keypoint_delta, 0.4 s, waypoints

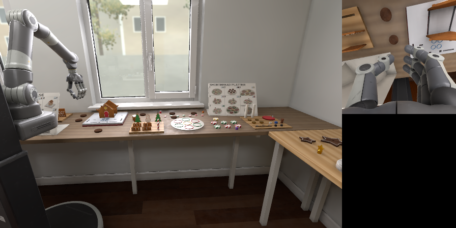R -744 289 1329, 0 100 -2, 99 0 -16, 24, tips 0 -25 176, 30 22 179, 0 22 178, -30 23 179. Base. Camera 505, 0 32 95, 100 1 0

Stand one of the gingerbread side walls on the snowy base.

R416515497497499480501500530t500501500i500500500m500500500r500499500 B500500500
